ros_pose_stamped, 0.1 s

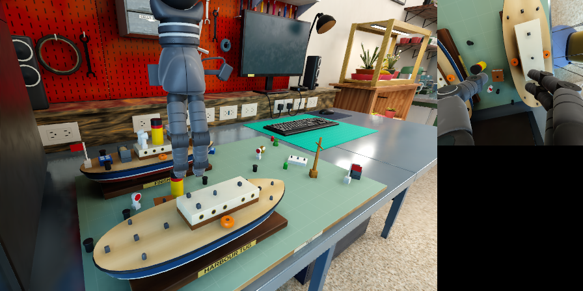R 639 -39 1017, -1 -1 -100, -98 20 1, 79, tips 0 -57 177, 15 46 178, -15 43 178. Camera 300 76 1174, 82 -44 -36, -47 -88 3
pose: {position: {x: 0.6385, y: -0.0394, z: 1.0171}, orientation: {x: 0.633, y: -0.774, z: 0.002, w: 0.010}}
gripper: {position: 0.0791}
thumb: {thumb_x: 0.0000, thumb_y: -0.0572, thumb_z: 0.1772}
index: {index_x: 0.0152, index_y: 0.0455, index_z: 0.1784}
middle: {middle_x: -0.0152, middle_y: 0.0433, middle_z: 0.1781}

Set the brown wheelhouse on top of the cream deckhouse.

pose: {position: {x: 0.6513, y: -0.0312, z: 1.0139}, orientation: {x: 0.778, y: -0.629, z: 0.003, w: 0.009}}
gripper: {position: 0.0654}
thumb: {thumb_x: 0.0000, thumb_y: -0.0482, thumb_z: 0.1772}
index: {index_x: 0.0152, index_y: 0.0405, index_z: 0.1784}
middle: {middle_x: -0.0152, middle_y: 0.0383, middle_z: 0.1781}
